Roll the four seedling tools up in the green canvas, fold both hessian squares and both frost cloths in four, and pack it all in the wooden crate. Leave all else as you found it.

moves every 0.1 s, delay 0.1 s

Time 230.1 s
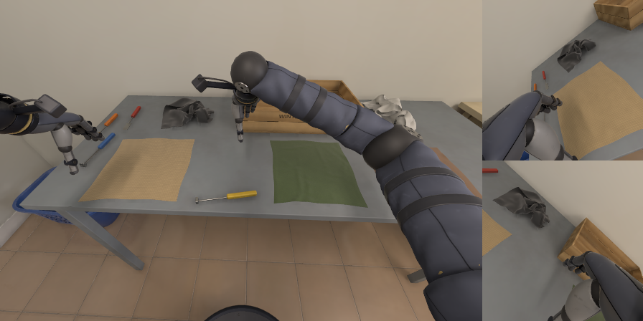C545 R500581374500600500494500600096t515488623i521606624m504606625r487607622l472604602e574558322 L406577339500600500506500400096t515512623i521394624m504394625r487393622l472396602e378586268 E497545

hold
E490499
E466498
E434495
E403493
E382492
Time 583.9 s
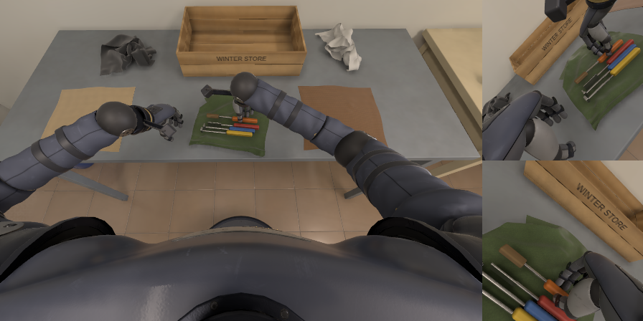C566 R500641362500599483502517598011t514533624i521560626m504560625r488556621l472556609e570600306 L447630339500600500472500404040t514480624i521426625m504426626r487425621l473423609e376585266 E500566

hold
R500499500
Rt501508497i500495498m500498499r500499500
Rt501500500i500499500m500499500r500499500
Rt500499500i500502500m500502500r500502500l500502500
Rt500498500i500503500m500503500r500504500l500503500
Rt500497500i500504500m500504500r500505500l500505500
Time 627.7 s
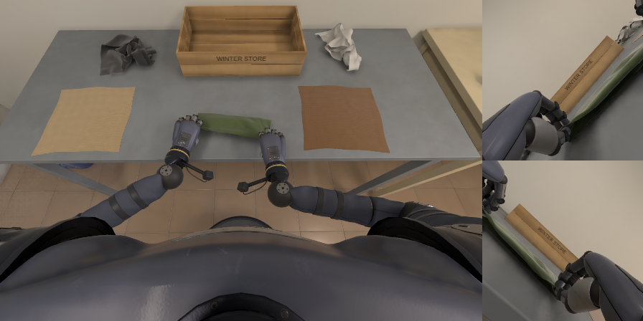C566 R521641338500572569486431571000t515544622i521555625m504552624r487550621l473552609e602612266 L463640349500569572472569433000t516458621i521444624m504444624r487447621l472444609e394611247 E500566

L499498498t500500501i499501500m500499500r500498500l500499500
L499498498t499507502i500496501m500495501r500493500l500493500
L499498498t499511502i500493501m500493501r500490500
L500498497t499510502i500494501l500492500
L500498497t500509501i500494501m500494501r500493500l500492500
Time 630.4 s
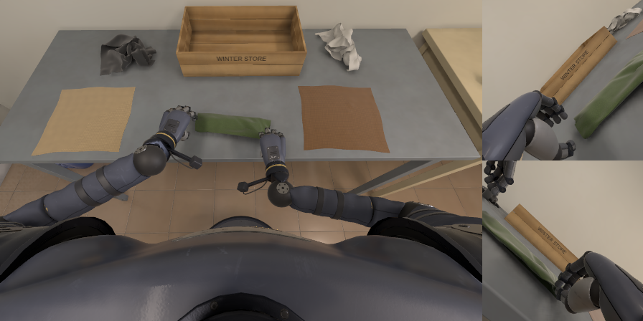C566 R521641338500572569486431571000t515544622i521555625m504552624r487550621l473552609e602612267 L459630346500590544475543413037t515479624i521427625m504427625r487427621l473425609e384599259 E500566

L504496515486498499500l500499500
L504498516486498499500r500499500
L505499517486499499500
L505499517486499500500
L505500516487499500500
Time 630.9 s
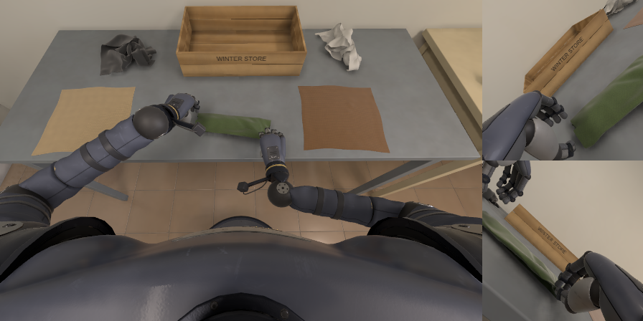C566 R521641338500572569486431571000t515544622i521555625m504552624r487550621l473552609e602612267 L461629353500598521477520405039t514480624i521426625m504426625r487426621l473424609e388599272 E500566

L506500515489499500500t501501500i500499500l500499500
L505500512491499500500
L503500508494499500500
L501500504
L500500501499500500500
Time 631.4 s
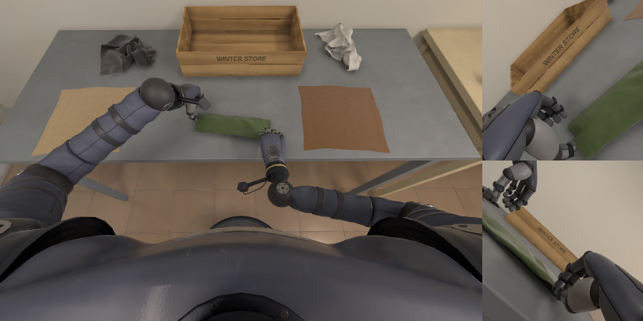C566 R521641338500572569486431571000t515544622i521555625m504552624r487550621l473552609e602612266 L463629359500600504479504402040t515480624i521426625m504426625r487425621l473423609e395598284 E500566

hold
hold
L499500501497499500500t500499500i500501500m500501500l500501500
L498501501493497501500t499500500r500501500l500502500e504496510
L498503502489496502500t500495500i500502500m500502500
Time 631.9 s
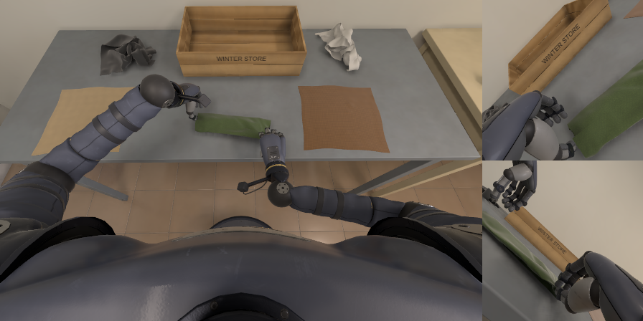C566 R521641338500572569486431571000t515544622i521555625m504552624r487550621l473552609e603612267 L463630359499600498481498402039t515480624i521426625m504427625r487426621l473424609e396597287 E500566

L498504502486495502500t500498500i500502500m500502500r500502500l500502500
L498505502485495502500t500497500i500502500r500502500
L498505502485495502500t500499500i500502500m500502500r500503500l500502500
L498507502485495502500t500497500i500502500r500502500
L497508502486496502500t500499500
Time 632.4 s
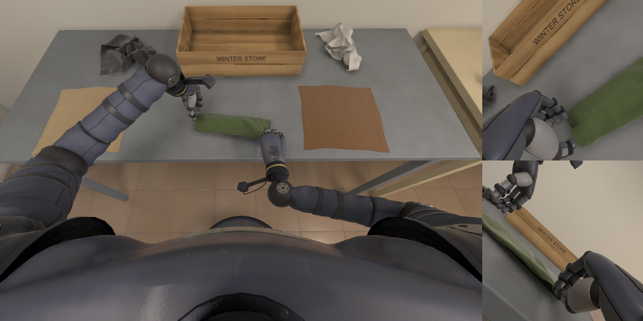C566 R521641338500572569486431571000t515544622i521555625m504552624r487550621l473552609e602612267 L461633359497595470491470405032t515476624i521429625m504430625r487429621l472427609e403595295 E500566

L498508502489497501500t500497500i500502500m500501500l500501500
L499508501493497501500t500501500i500501500
L499509500496498501500
L500510499i500499500
L500510499
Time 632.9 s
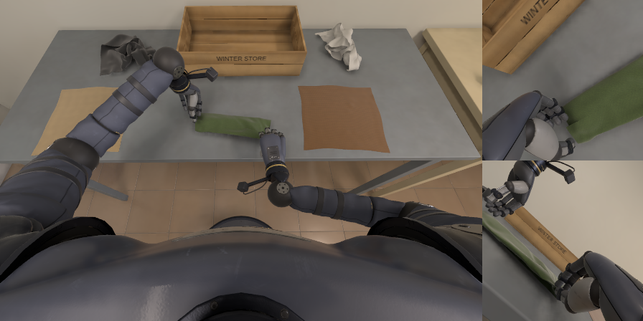C566 R521641338500572569486431571000t515544622i521555625m504552624r487550621l473552609e602612267 L461637359498590458495457410031t515476624i521431625m504430625r487429621l472428609e407596298 E500566

L500509499
L500507498
L500505498
hold
L500501500
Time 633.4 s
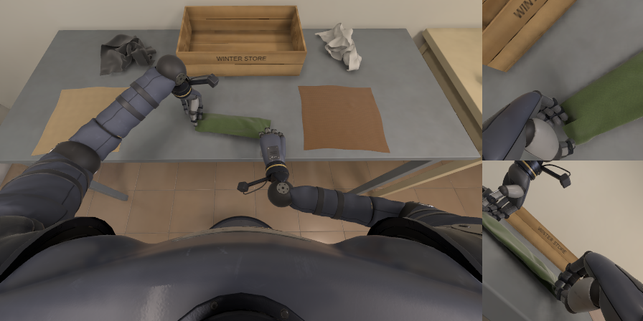C566 R521641338500572569486431571000t515544622i521555625m504552624r487550621l473552609e602612267 L461641358497591458495458410031t515476624i521430625m504430625r487429621l472428609e407597297 E500566

hold
hold
L500500499t500497500i500503500m500502500r500503500l500503500
L500500498t500496500i500502500m500501500r500506500l500506500
L500500498t500498500i500503500m500503500r500503500l500503500
L500500498t500499500m500501500r500505500l500505500
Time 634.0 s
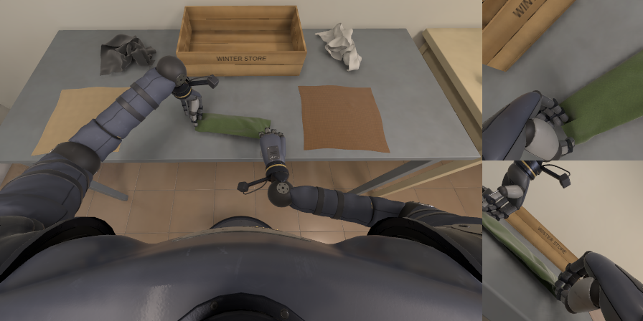C566 R521641338500572569486431571000t515544622i521555625m504552624r487550621l473552609e602612267 L461641358498591458495458409026t515473624i521432625m504432625r487434621l472432609e407597297 E500566

L500500498t500494499i500504499m500502499r500504500l500504500
L500500498t500496500i500505500m500505500r500505500l500505500
Lt500497500
L500499498t500498500i500503500m500504500r500505500l500504500
L500500498t500497500i500505500m500505500
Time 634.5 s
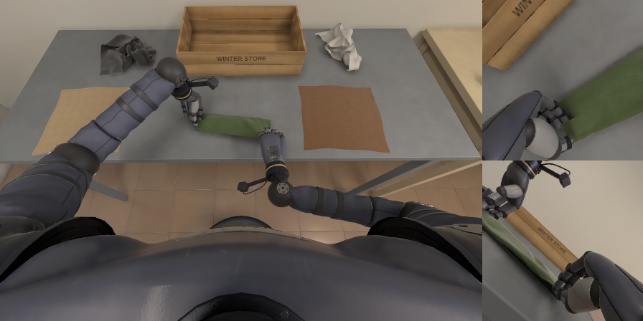C566 R521641338500572569486431571000t515544622i521555625m504552624r487550621l473552609e602612267 L461641357497591458495458409017t515469624i521438625m504437625r487439622l472438609e406597296 E500566

L500500498t500497500m500505500r500505500l500506500
L500500498t500497500i500505500m500505500r500505500l500506500
L500500498t500497500i500505500m500505500r500505500l501506500
Lt499497500i500505500m500505500r500505500l501506500
Lt499497500i500505500m500505500r500505500l500506500
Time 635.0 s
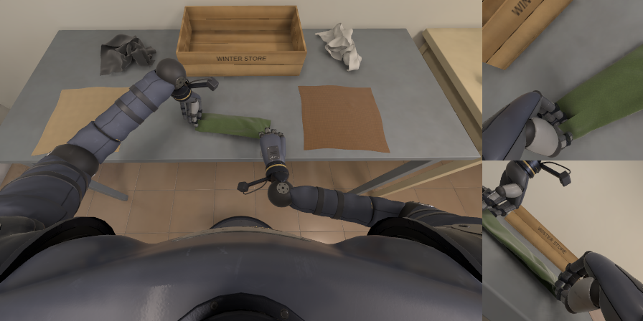C566 R521641338500572569486431571000t515544622i521555625m504552624r487550621l473552609e602612267 L461641356497591458495458409004t515464624i521446626m504446625r487448622l472447610e406597295 E500566

Lt500496501i500506500m500505500r500505500
Lt500496500i500506499m500505500
Lt500495500m500505500
Lt500493500
Lt501495499m500502499
